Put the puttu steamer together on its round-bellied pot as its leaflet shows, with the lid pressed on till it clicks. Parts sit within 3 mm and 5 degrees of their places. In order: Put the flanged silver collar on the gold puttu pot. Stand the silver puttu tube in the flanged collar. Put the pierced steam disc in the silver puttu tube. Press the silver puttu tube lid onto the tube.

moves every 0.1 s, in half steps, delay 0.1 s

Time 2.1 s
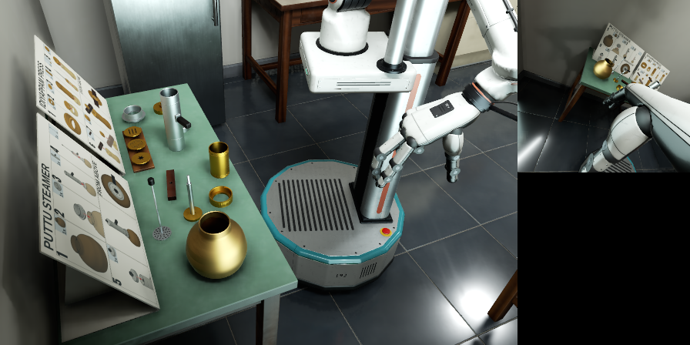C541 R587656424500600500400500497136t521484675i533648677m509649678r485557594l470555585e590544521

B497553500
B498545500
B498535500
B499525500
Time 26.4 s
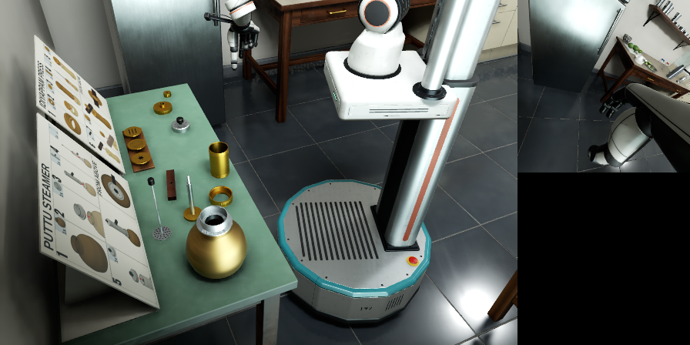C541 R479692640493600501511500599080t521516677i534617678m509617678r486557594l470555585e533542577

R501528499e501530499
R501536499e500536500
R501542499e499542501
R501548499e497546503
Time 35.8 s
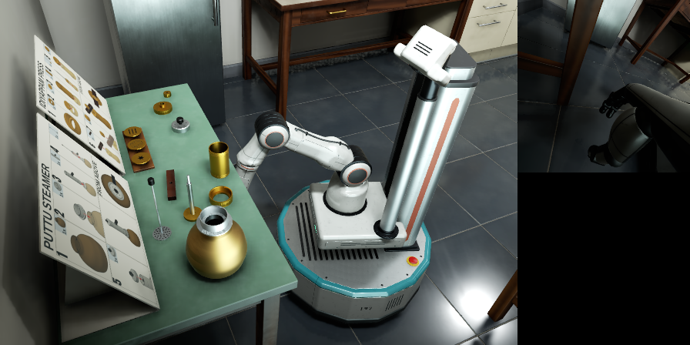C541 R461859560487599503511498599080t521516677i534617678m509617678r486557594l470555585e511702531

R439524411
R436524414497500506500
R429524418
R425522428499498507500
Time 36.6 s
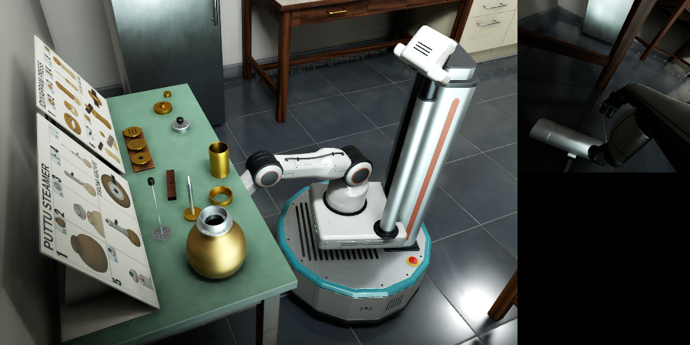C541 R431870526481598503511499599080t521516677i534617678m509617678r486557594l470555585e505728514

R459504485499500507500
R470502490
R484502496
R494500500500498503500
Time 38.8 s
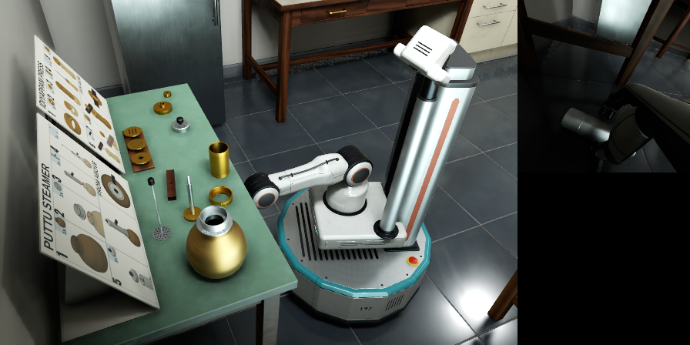C541 R417887521469595501503500600062t521525676i534609678m509609678r486557593l470555584e503749512

R496512501
R497506500
hold
hold
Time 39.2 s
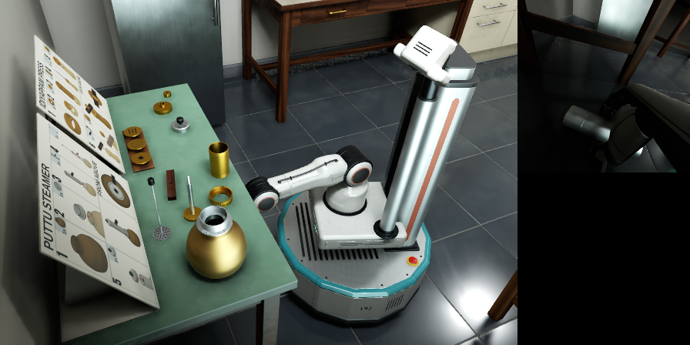C541 R416890522469595501503500600066t521523676i534610678m509610678r486557594l470555584e503754513

hold
Rt500505500i500495500m500496500
hold
Rt500505500i500495500m500496500
Rt500504500i500495500m500496500
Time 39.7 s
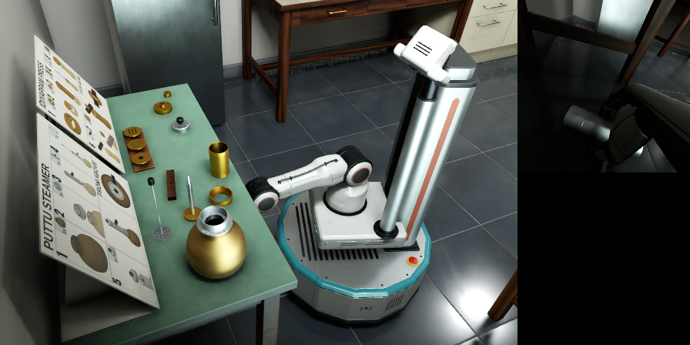C541 R416890521469595501503500600059t521526676i534606678m509607678r486557594l470555584e503754512

Ri500495500m500496500
Rt500503500i500496500m500496500
Rt500503500i500501500m500496500
Rt500503500m500496500
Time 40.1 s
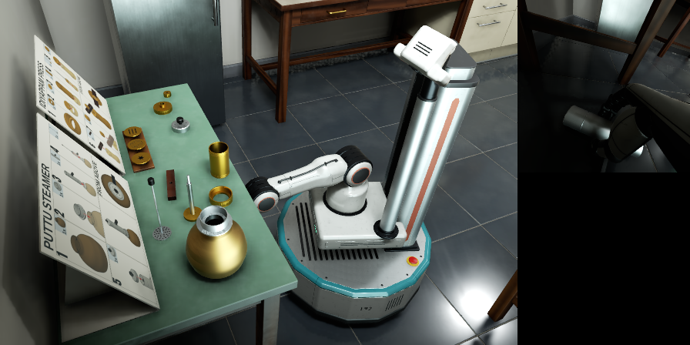C541 R416890521469595501503500600050t521530676i534601678m509602678r486557594l470555584e503754513

Rt500504499i500496499m500498499
Rt501516497i499490499m500493498r500501497l501501497
Rt502527493i499485497m500487495r500500496l501501496
Rt502529493i498485497m500486496r500500496
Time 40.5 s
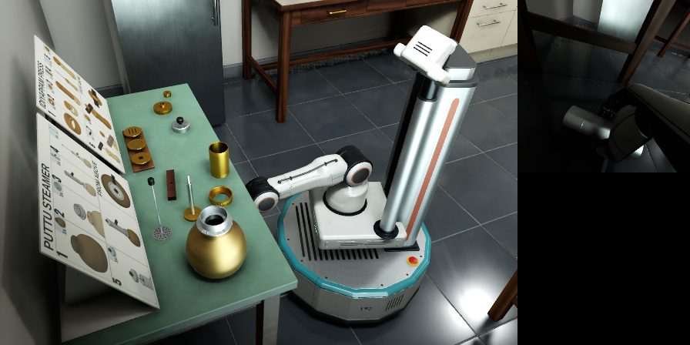C541 R416890521469595501503500600046t522533676i534600678m509601678r486558592l470556583e503754512

Rt502530492i498484496m499485495r500500496l501501496
Rr500500496
Rr500501496l500501497
Rr500501496l500501497
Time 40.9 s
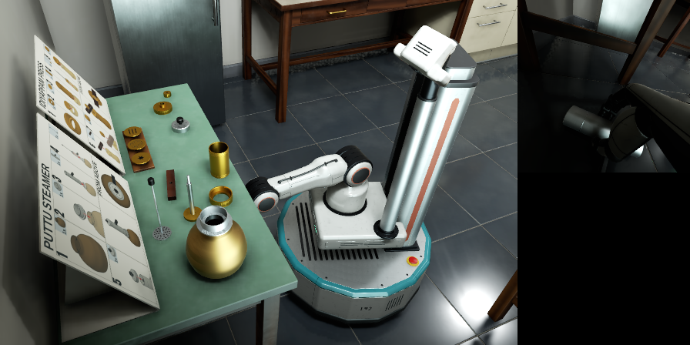C541 R416890521469595501503500600045t521533676i533600678m508600677r486557586l470557578e503754512

hold
R503488500t503530492r499501496l500501497
R503474500
R507454501r499501497l500501497
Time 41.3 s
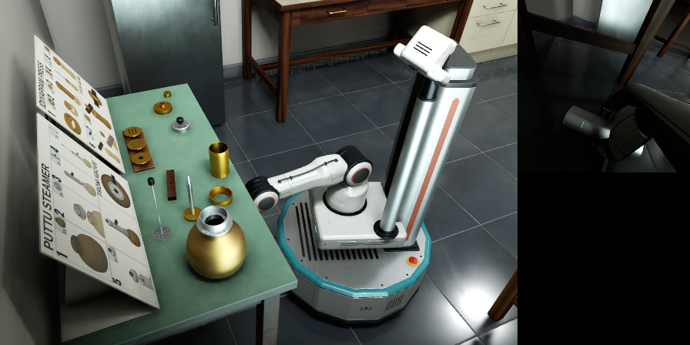C541 R417889521469595501503500600045t521533676i533600678m508600677r486559582l469559574e503753512

R516432504
R535424513500500497500r500502499
R559426525499500493500
R579440539500500489500
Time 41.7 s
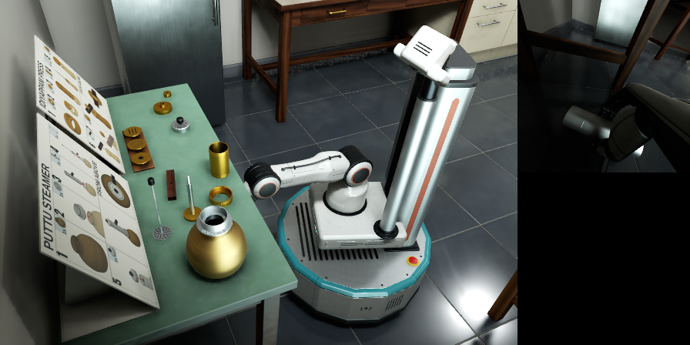C541 R423876523470595501503500600045t521533676i533599678m508600677r486560580l469559572e504737512

R585454548500500489500
R586462555500502489500
R582464565501502490500
R574464573500502492500
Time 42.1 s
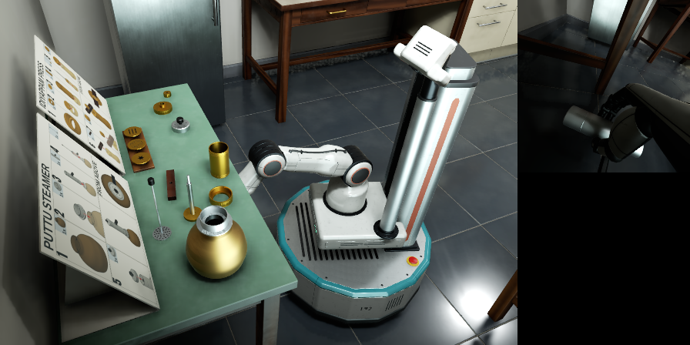C541 R441866534476597500503500600045t521533676i533599678m508600677r486560580l469559572e508717517

R567468580500502492500
R562470588
R560470590501502496500
R557470590501504496500
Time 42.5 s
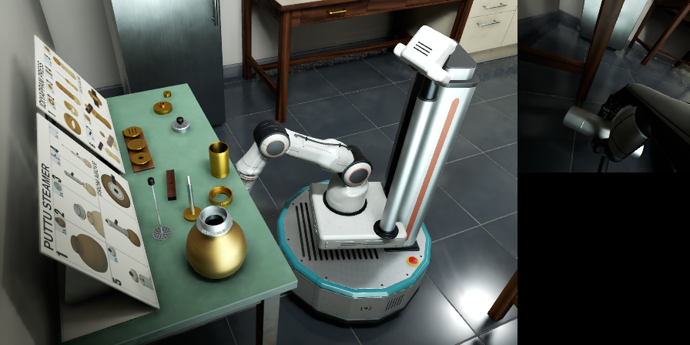C541 R456860552480598500503501600045t521533676i533599678m508600677r486560580l469559572e511704526

R555470589501504496500
R554470590501504496500
R550468592501502496500
R544464595501502496500
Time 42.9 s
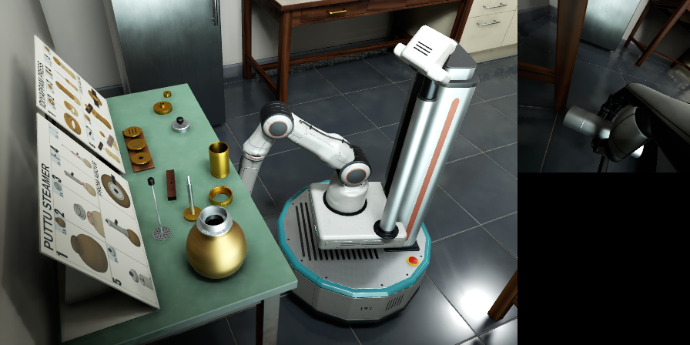C541 R468854572483599500505501600045t521533676i533599678m508600677r486560580l469559572e515695539

R540462596
R534460596501504499500
R529458596503504497500
R521454598503504497500
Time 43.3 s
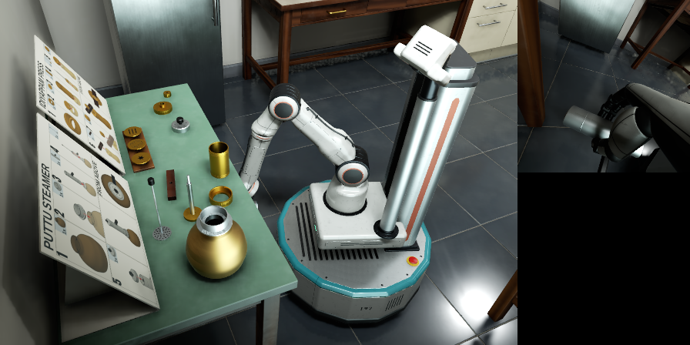C541 R477846592485599500506501600045t521533676i533600678m508600677r486560580l469559572e522687553

R516452600
R512450599503502497500
R506448596503504497500
R497448593501504499500
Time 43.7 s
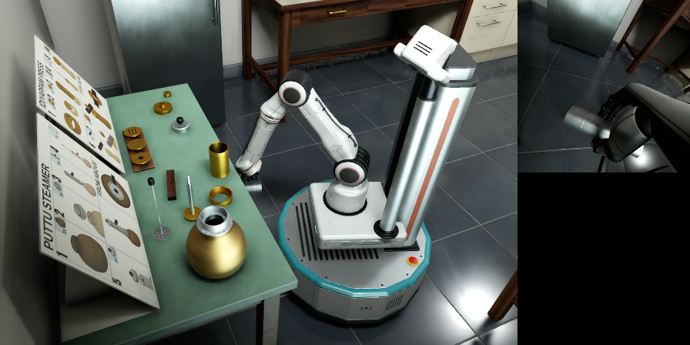C541 R480836614487599500507501600045t521533676i533599678m508600677r486560580l469559572e531680564

R495448593501502499500
R495452582503502497500
R497462562
R497470545
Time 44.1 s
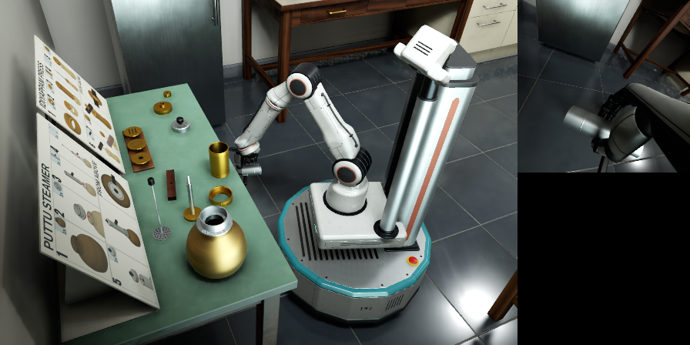C541 R480826633489599500509501600045t521533676i533600678m508600677r486560580l469559572e539677571

R497478531
R496486518
R499492507
R501496501
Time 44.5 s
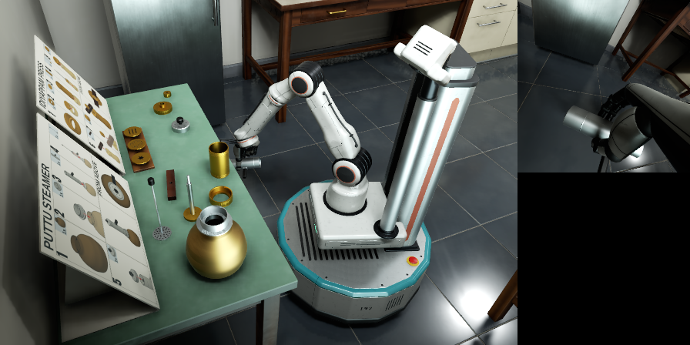C541 R479823639489599501509500600045t521533676i533600678m508600677r486560580l469559572e541677573

hold
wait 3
R501498499
hold
R500498500
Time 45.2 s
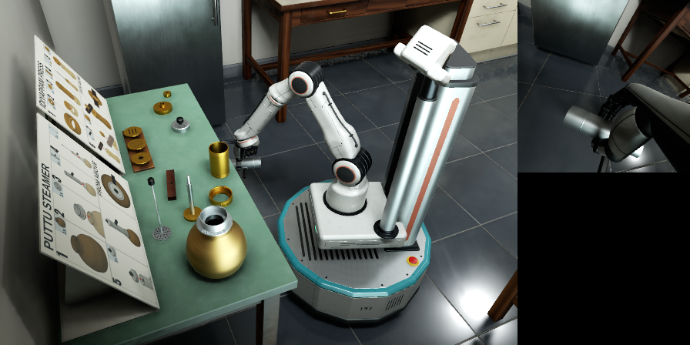C541 R480823639489599501509500600045t521533676i533599678m508600677r486560580l469559572e541677573

R500498500
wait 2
R500492500
R500486500e501490499
R501480499e500484500
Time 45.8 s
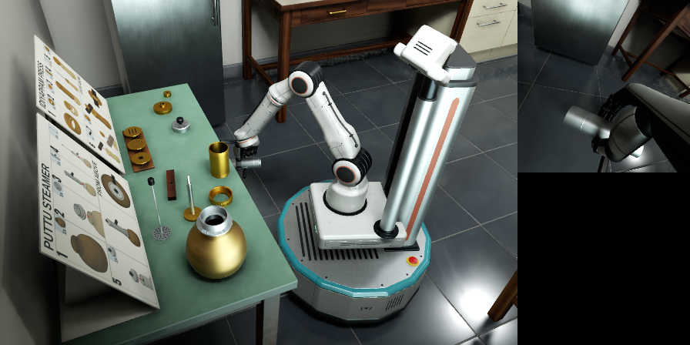C541 R479822639489599501509500600045t521533676i533600678m508600677r486560580l469559572e541677573

R501476499e500478500
R501470499e500472500
R500462500e499464501
R500456500e499458501
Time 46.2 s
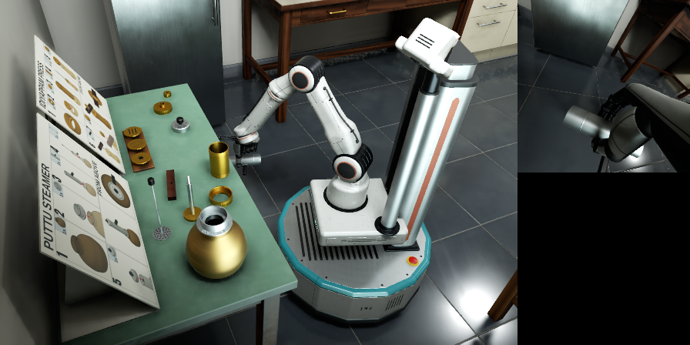C541 R479817639489599501509500600045t521533676i533599678m508600677r486560580l469559572e541672573

R500452500e501456499
R503446500e507454496
R503446500e507454496
R500450500e504456499
